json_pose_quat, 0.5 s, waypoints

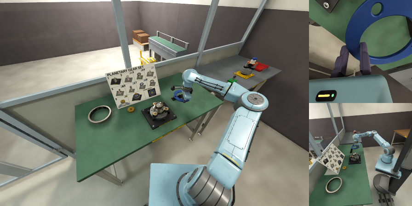R 594 -18 135, -1 -1 -100, 100 3 -1, 24. Base. Head 2 46. Camera 21 187 673, 70 2 -72, 3 -100 0
{"arm": {"position": [0.594, -0.018, 0.135], "rotation": [0.001, -0.696, -0.718, 0.005], "gripper": 0.024}, "base": [0.000, 0.000, 0.000], "head": [0.028, 0.801]}

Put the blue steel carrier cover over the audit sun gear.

{"arm": {"position": [0.533, 0.089, 0.172], "rotation": [-0.001, -0.469, -0.883, 0.004], "gripper": 0.000}}
